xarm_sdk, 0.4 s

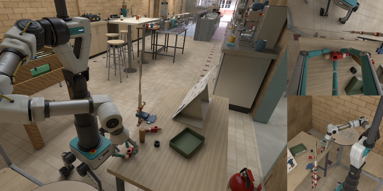R 513 -132 22, 0 32 -95, 25 91 31, 44, tips 0 -30 200, 24 14 199, -24 14 200. Base. Camera 871 -548 661, -48 72 -50, 83 56 2
arm.set_servo_cartesian([513.4, -131.8, 21.8, 161.6, -4.6, 165.9])
arm.set_gripper_position(211)
arm.move_thumb(0.0, -29.6, 200.0)
arm.move_index(23.7, 13.8, 199.5)
arm.move_middle(-23.8, 13.8, 199.7)
base.move(0.0, 0.0, 0.0)

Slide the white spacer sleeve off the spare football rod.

arm.set_servo_cartesian([499.9, -114.3, 76.8, 162.0, -6.4, 162.1])
arm.set_gripper_position(213)
arm.move_thumb(0.0, -29.1, 199.7)
arm.move_index(24.1, 13.8, 199.4)
arm.move_middle(-24.2, 13.9, 199.6)
base.move(0.2, 0.1, 0.0)
